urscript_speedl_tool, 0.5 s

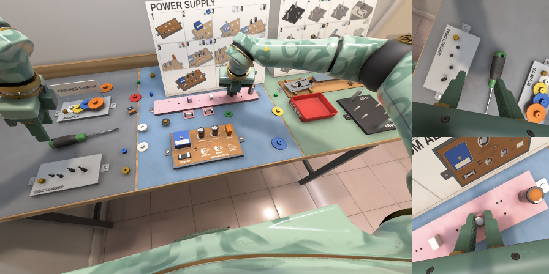R 101 429 478, 3 94 34, 100 -1 -6, 14. L -405 327 232, -34 93 -12, -35 -1 94, 46. Base. Head -12 58. Camera 463, 0 85 53, 100 0 0

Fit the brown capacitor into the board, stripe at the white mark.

speedl(in_tool([0.005, -0.009, -0.101, 0.05, 0.00, -0.15]), a=5) # right
rq_move(255) # right
speedl(in_tool([0.000, 0.000, 0.000, 0.00, 0.00, 0.00]), a=5) # left
rq_move(148) # left
set_base([0.000, 0.000, 0.000])
set_head([0.00, 0.00])
